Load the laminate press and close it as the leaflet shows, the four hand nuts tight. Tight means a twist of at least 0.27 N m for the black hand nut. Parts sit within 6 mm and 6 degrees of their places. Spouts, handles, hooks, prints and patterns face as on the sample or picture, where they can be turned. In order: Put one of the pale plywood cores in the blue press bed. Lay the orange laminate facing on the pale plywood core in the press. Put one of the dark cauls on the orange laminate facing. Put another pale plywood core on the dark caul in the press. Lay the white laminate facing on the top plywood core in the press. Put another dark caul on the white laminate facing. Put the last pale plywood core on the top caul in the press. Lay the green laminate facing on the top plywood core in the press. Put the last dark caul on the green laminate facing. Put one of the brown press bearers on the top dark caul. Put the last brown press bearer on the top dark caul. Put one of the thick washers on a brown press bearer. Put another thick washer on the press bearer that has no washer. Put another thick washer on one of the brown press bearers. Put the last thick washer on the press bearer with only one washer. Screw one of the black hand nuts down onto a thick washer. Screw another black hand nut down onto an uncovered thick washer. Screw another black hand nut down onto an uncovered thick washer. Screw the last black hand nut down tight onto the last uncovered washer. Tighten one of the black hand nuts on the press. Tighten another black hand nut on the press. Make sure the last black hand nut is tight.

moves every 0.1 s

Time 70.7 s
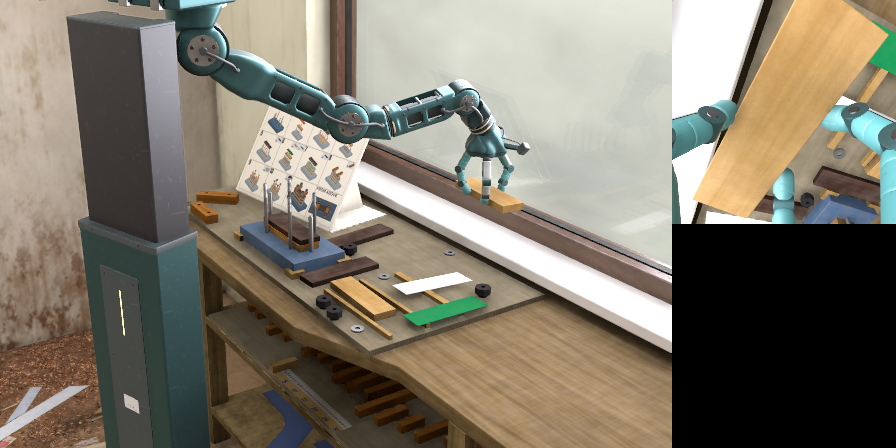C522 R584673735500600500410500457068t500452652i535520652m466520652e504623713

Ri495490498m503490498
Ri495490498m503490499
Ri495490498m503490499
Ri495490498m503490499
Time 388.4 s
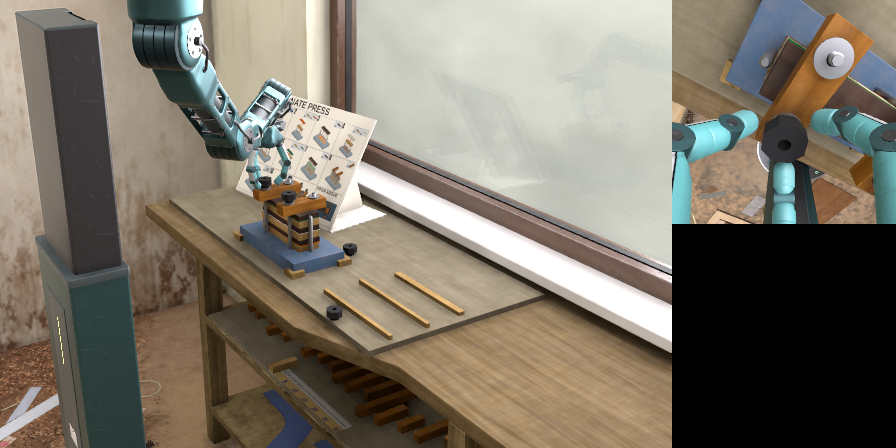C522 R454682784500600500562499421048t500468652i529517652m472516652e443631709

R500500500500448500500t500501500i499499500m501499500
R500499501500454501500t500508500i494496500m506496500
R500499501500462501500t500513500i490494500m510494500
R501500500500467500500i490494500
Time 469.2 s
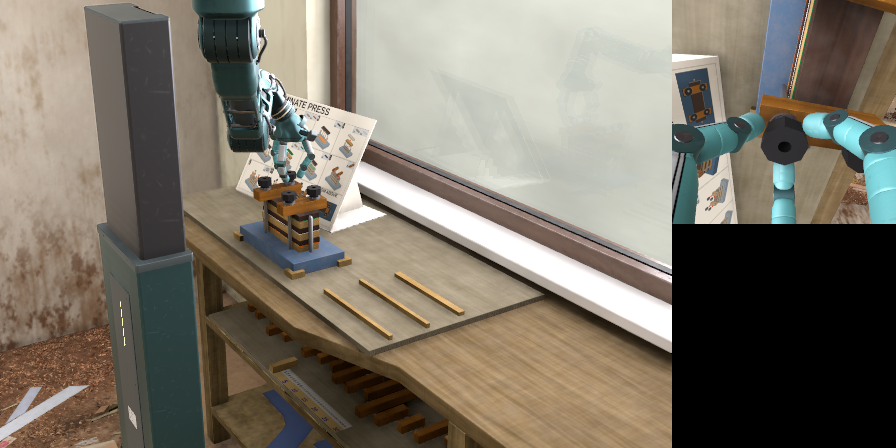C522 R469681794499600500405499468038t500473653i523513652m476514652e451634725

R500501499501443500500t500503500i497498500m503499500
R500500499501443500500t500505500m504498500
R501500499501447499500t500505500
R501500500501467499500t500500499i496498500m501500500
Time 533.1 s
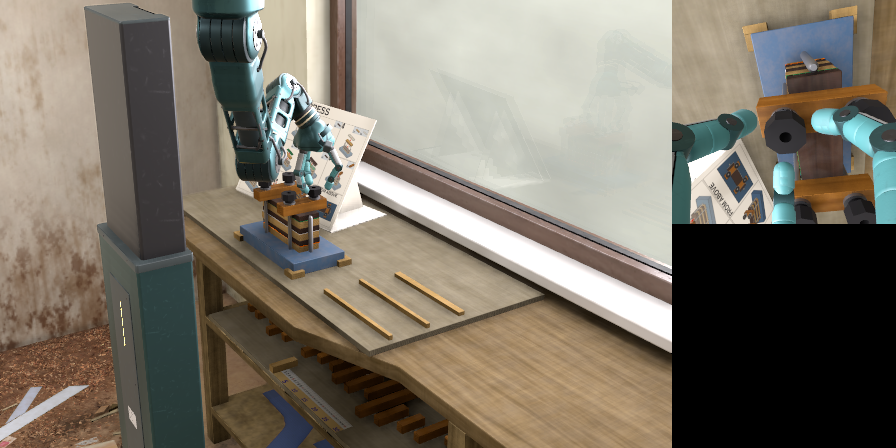C522 R486678767500600500401500512050t500467652i529517652m471517653e457645708

R500481500
R500489500
hold
hold
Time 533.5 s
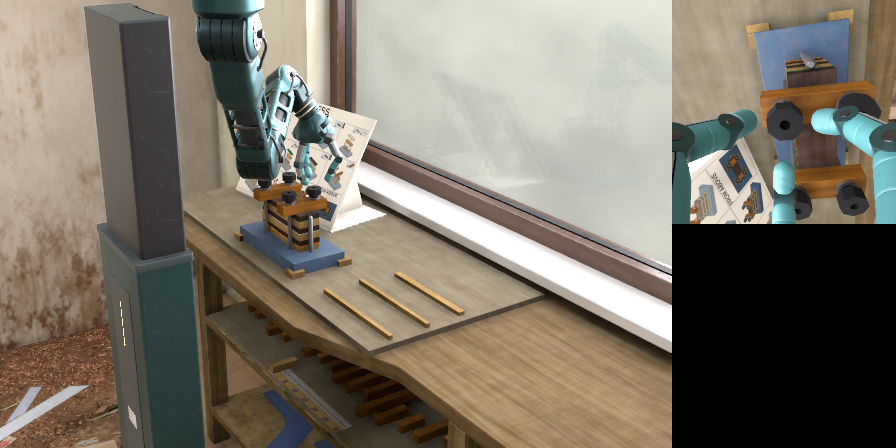C522 R486674767500600500401500511050t500467652i529517652m471517653e457644710

R498500501501498500500t500502500i498499500m502499500
R496500502502495499500i497498500m504498499
R491500505501490500500t500508498i490494497m511494496
R486500507499485501500t500501500i498499500m503498499
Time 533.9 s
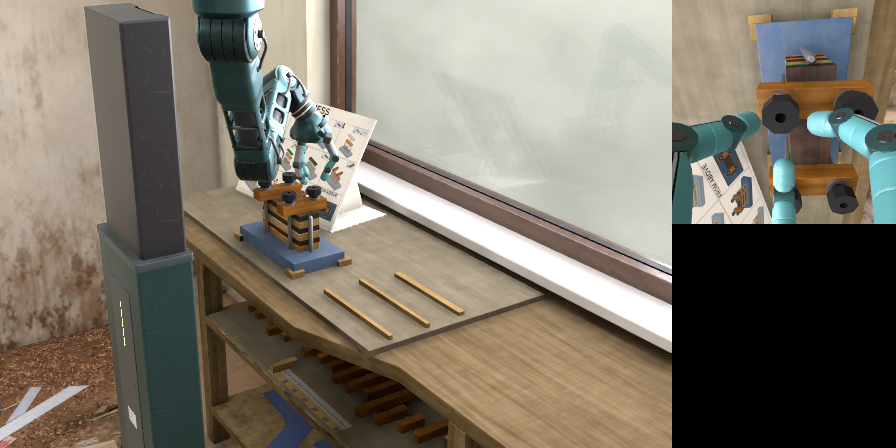C522 R483674768500600501400500500038t500472651i524514651m477513651e456645709

R484500509498482500500i501501501m498501501
R483500509499481500500
R483500509500481500500
R484500509500482500500
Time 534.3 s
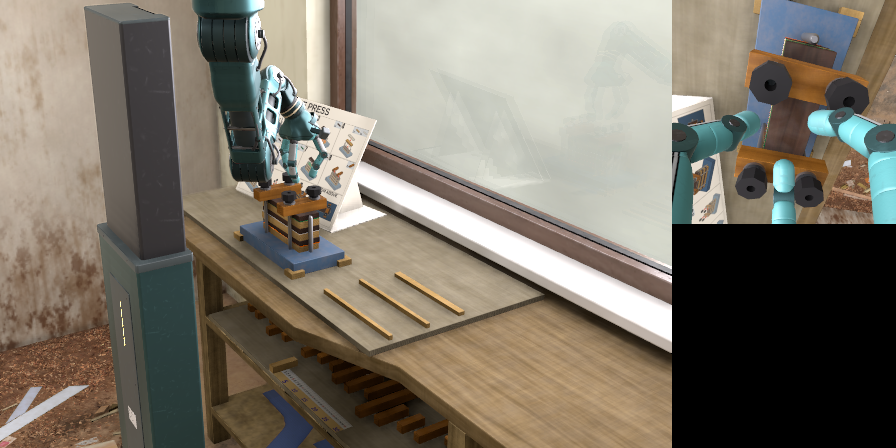C522 R476674772500600500404500473045t500470652i527515653m473515653e454645708

R484500509500481500500
R484500509500481500500
R483500509501481500500
R483500510501482501500
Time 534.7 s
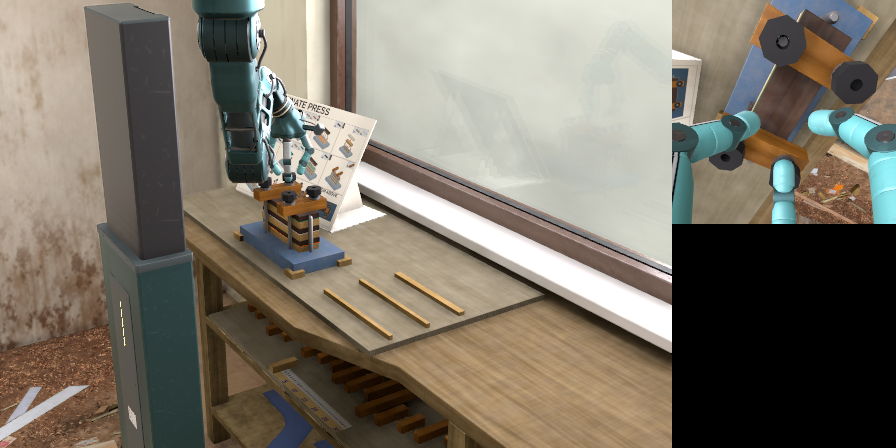C522 R469674776501600500415501447045t500470652i527515653m473515653e452646708

R484500509500482501500
R484499509500481500500
R484499509500481500500
R484500509500481500500
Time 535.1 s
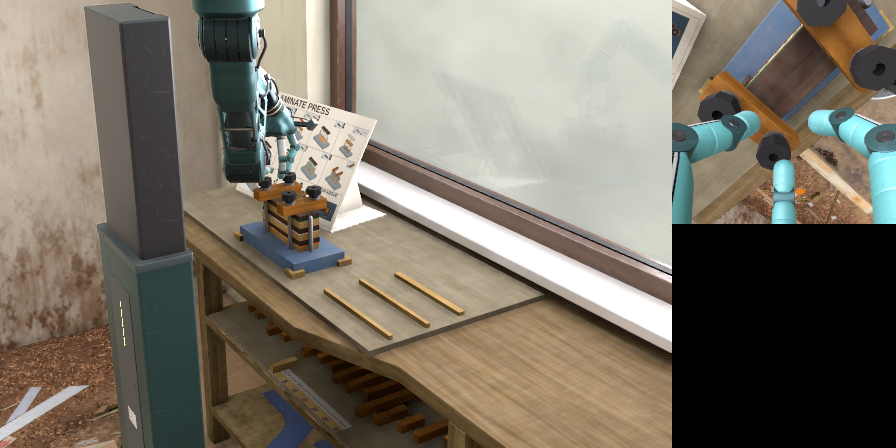C522 R462673780500600500433500426045t500470652i527515653m473515653e450646708

R483500509500482500500
R483500509501482501500
R486500508501484501500
R490500506500488500500
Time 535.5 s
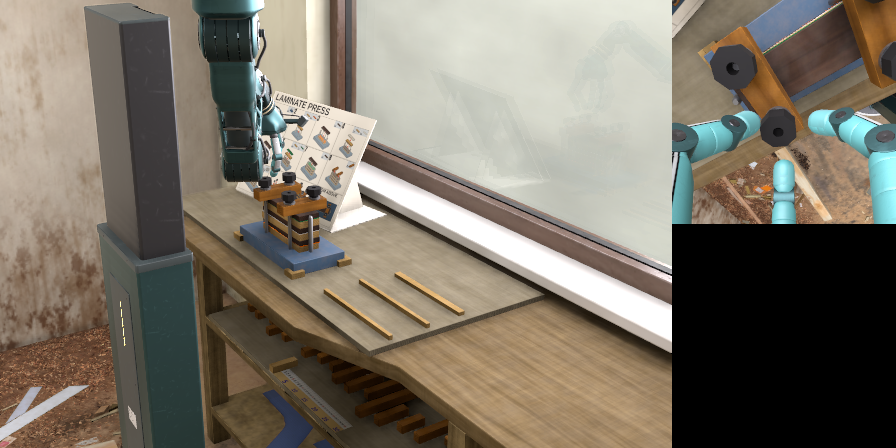C522 R456674783500600500453500412045t500470652i527515653m473515653e449645708

R493500504500492500500
R495500502500495500500
hold
R500500500500499500500
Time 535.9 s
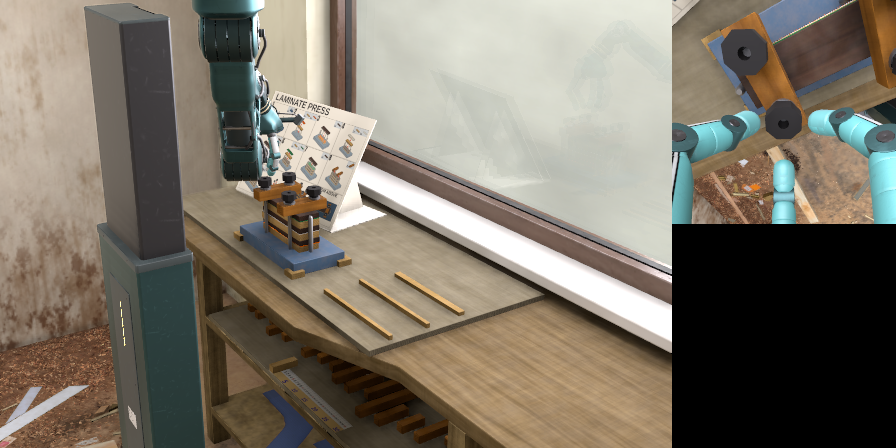C522 R454674784501600500459500409045t500470652i527515653m473515653e448645709

hold
hold
R500504500
R500508500500500501500
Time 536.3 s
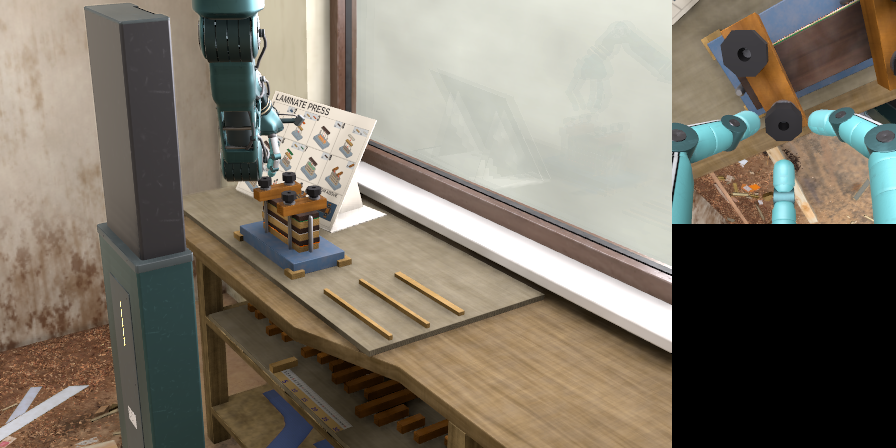C522 R454675784500600500459500409045t500470652i527515653m473515653e448645709

R500512500
R500514500
R500514500
R500513500
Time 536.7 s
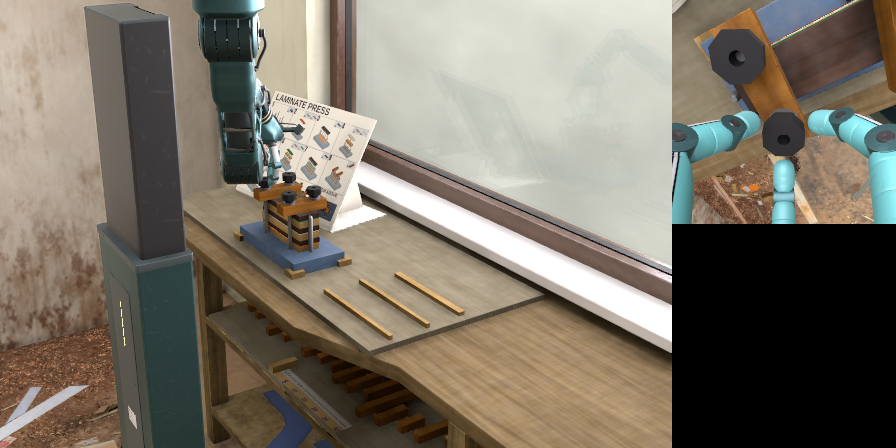C522 R454680784500600500459500409045t500470652i527515653m473515653e449646707

R500508500
hold
hold
Rt500502501i497498500m503498500
Rt500508501i492495500m508496500
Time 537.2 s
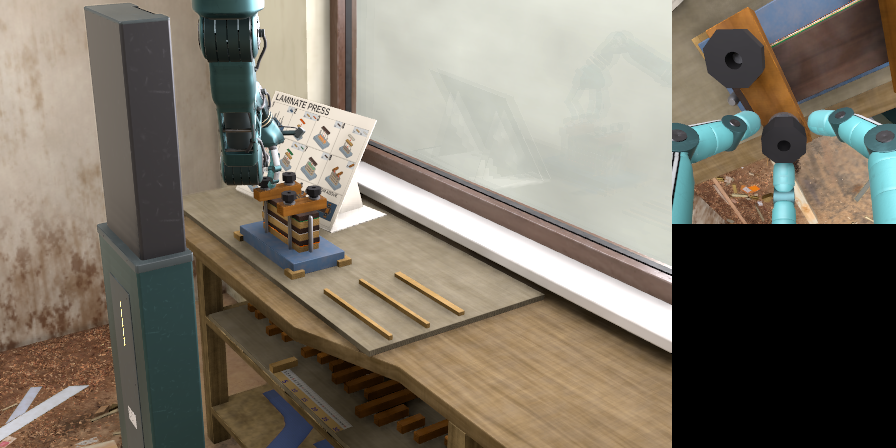C522 R454682784500600500459500409043t500470653i526515653m474515653e449646706

Rt500503499i495497498m504498498
Rt500514494i482490492m518490492
Rt500501500i499499500m503498500
Rt500505499i493496498m506497499
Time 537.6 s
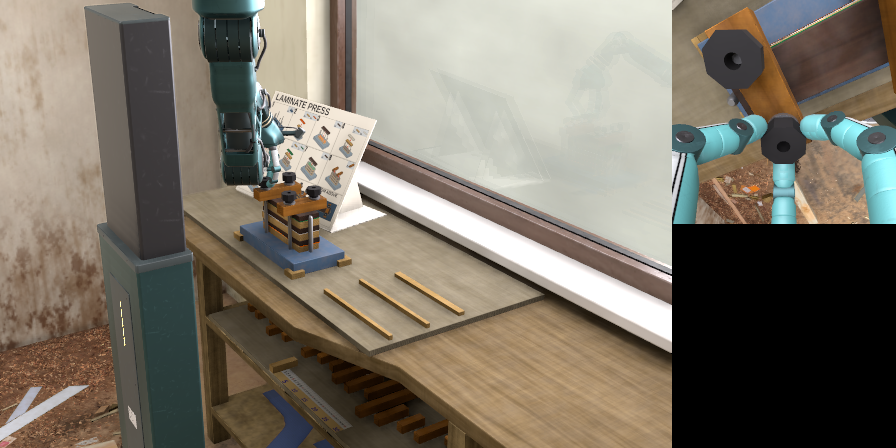C522 R454682784500600500459500409032t500475652i521512652m479512652e449646706

Rt500516494i480488489m519489490
Rt500523489i472484482m527484483
Rt500521489m526485483
R499499500i474485484
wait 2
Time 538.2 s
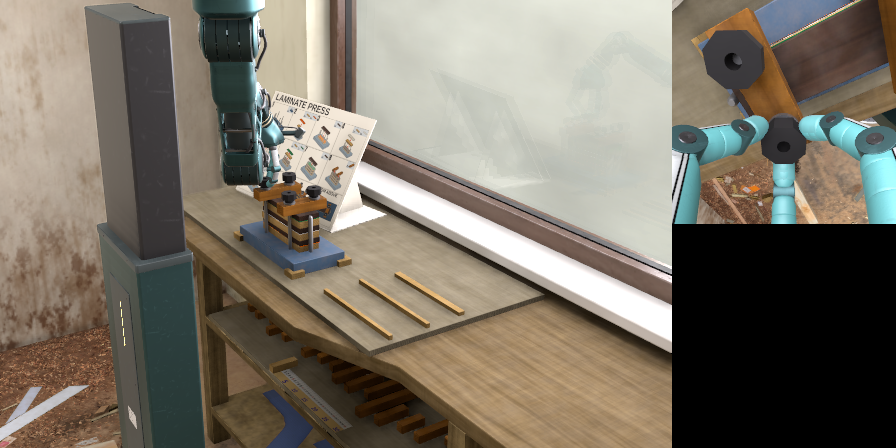C522 R454682784500600500459500409029t500477651i519511651m480511651e449646706

R499499500500512500500t500525487i469482478m531482478
R499499500500525500500t500527484i466480474m534480474
R499499500500530500500t500529483i464480472m536480472
R499499500500529500500
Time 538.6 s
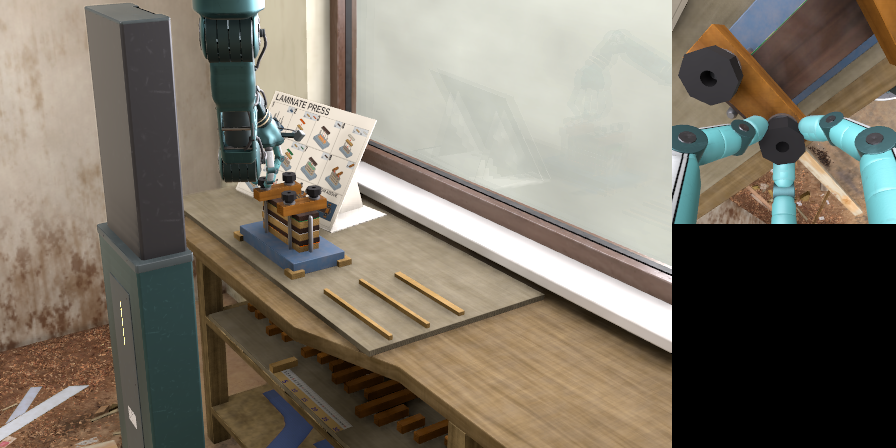C522 R454682784499600500433499426028t500476651i519511651m481511651e447645708

R499499501500519499500i465480473m535480473
R502499501500509499500i466481474m533481475
hold
hold
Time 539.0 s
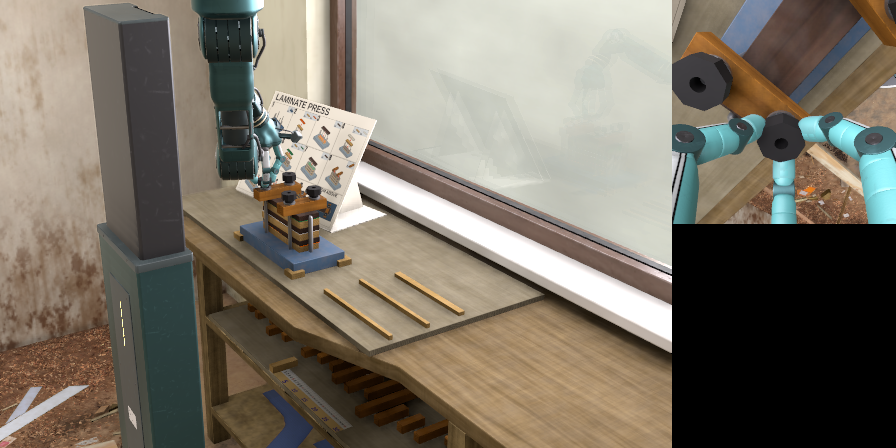C522 R453682784500600500426500433027t500475652i518511651m483510650e446644710

R502499501t500517493i481489490m518490490
Rt500499500i499500500m501500500
Ri501500500m499500500
Rt500499500i501501500m499501500
Rt500499499i501501499m499501499
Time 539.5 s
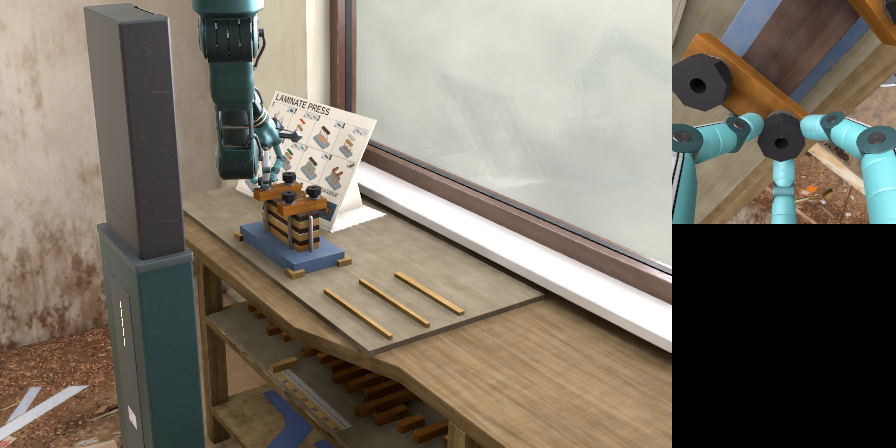C522 R454682784500600500425500434032t500473652i521512652m480512651e446644710

Rt500498499i501501499m499501499
Rt500494500i507504500m493504500
Rt500495501i508505501m492505501
Rm492505501
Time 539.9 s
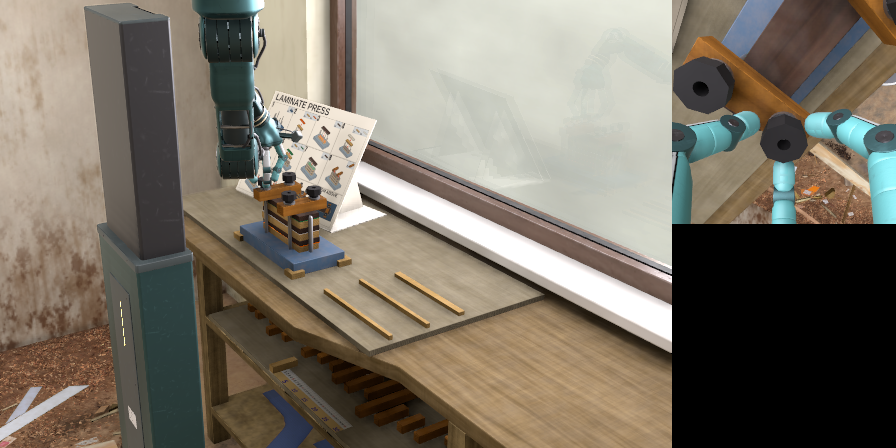C522 R454682784500600500424500435044t500469652i526515651m475515651e446644710

Ri503502501m496502501
hold
R500499500
hold
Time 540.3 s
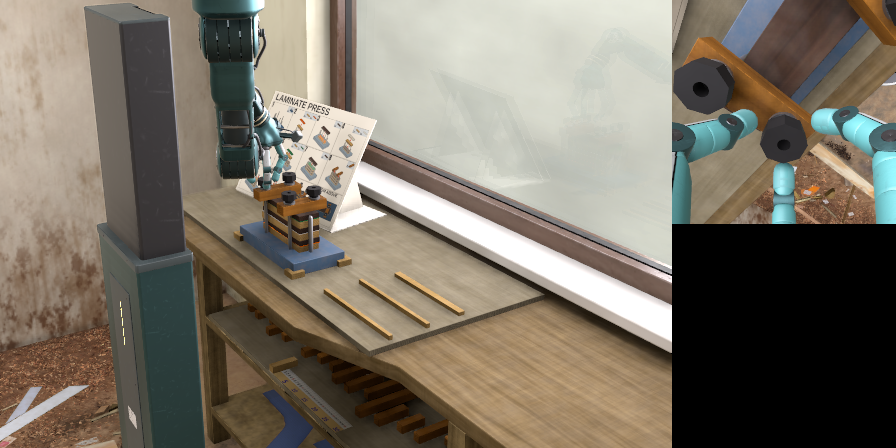C522 R454682784500600500424500435050t500467652i529517652m471517652e446644710

hold
R500497500
R500492499
R500485499
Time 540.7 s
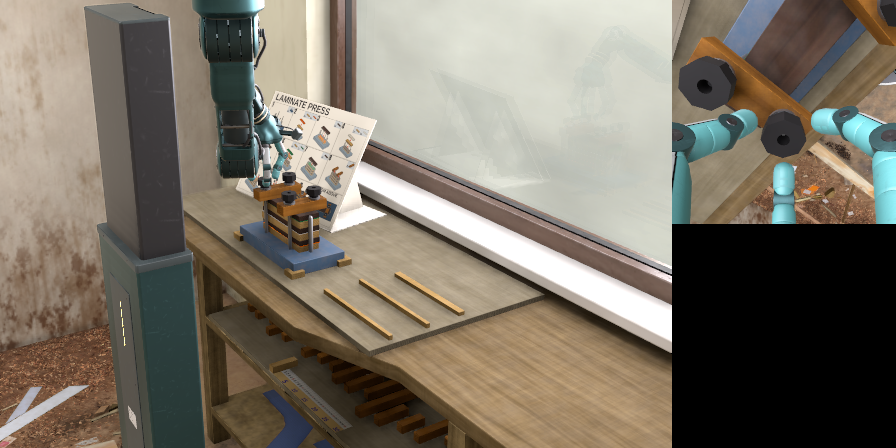C522 R454679784500600500424500435050t500467652i529517652m471517652e446644711

R500479500
R489478499500497500500t500494500i505503500m495503500
R468482495500492500500t500488500i510506500m491505500
R451487492500488500500t500483500i514508500m486508500
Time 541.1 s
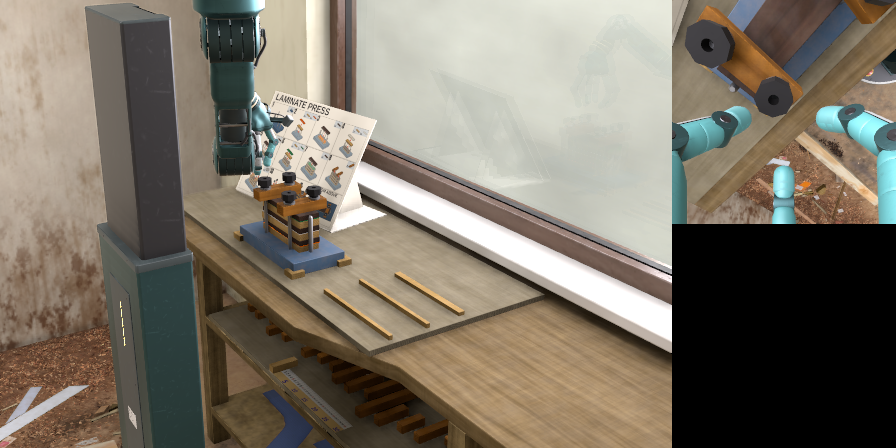C522 R445671783500600500429500429064t500460652i535520652m465520652e443643712

R445492491500487500500t500484500i514508500m486508500
R444495491500486500500
R445496492500486501500
R450496493499488501500
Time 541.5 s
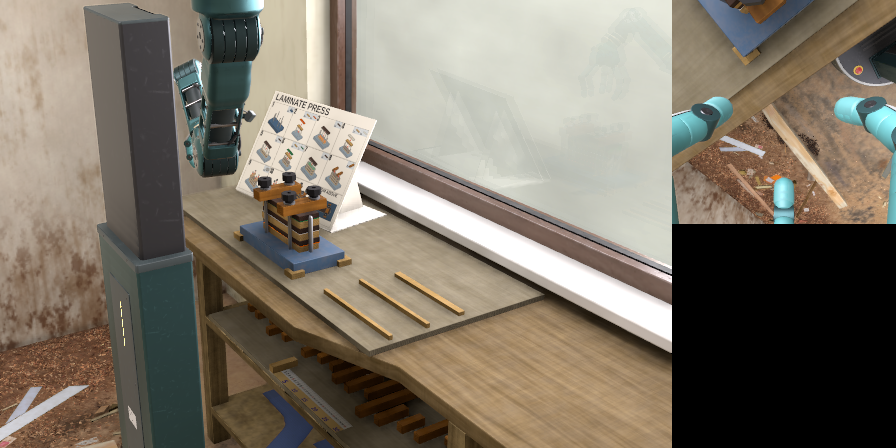C522 R422669780500600501445500417090t500447652i546526652m454527652e434643710

R459497494499490501500
R470499495500492500500
R481500496500495500500
R489499498500497501500
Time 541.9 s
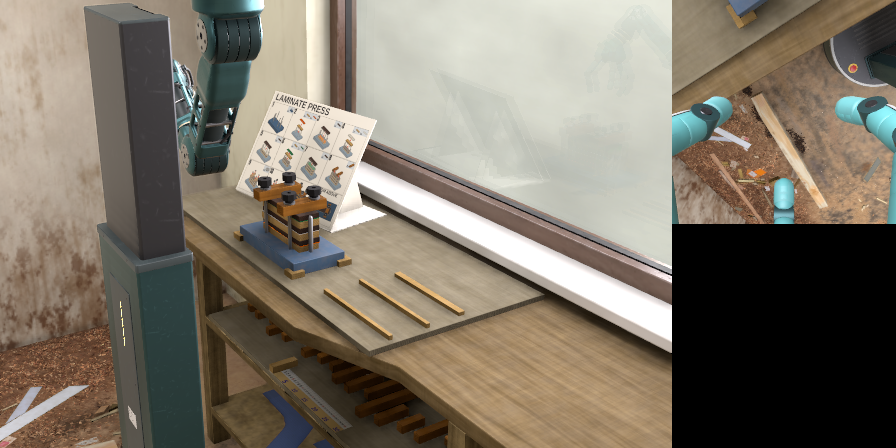C522 R410668778500600500454500411090t500446652i546527652m454527652e428641710

R496499500500499501500
hold
hold
hold
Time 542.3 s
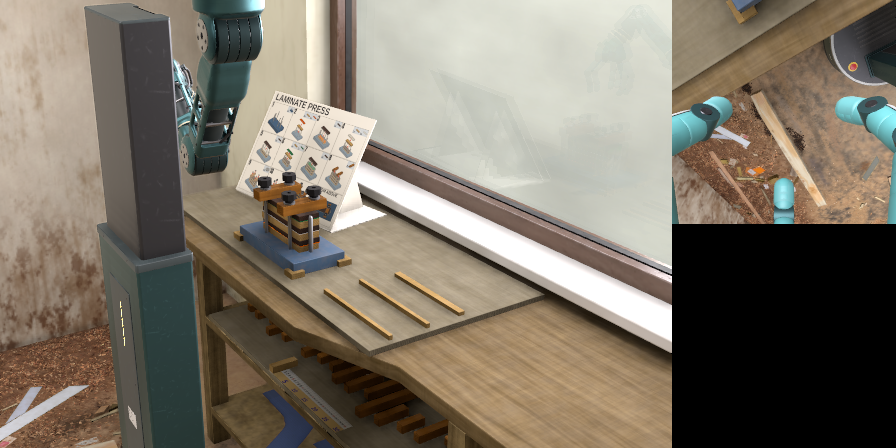C522 R410668778500600500454500411090t500446652i546527652m454527652e428641710

hold
hold
hold
hold
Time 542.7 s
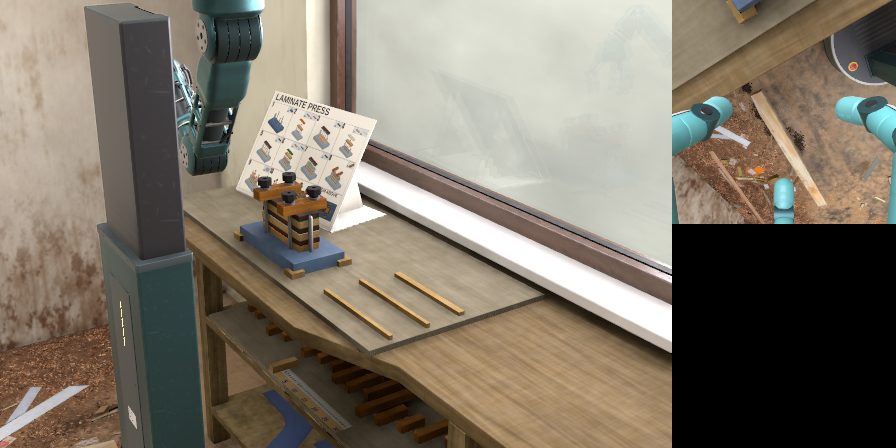C522 R410668778500600500454500411090t500446652i546527652m454527652e428641710

hold
hold
hold
hold
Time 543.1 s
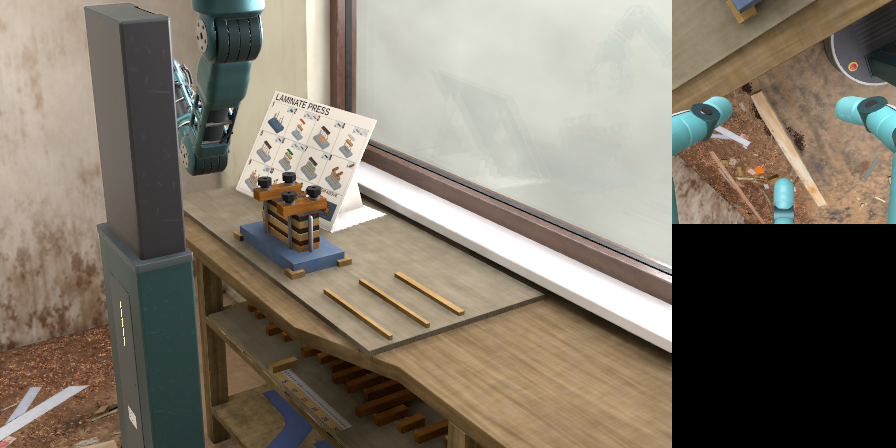C522 R410668778500600500454500411090t500446652i546527652m454527652e428641710

done
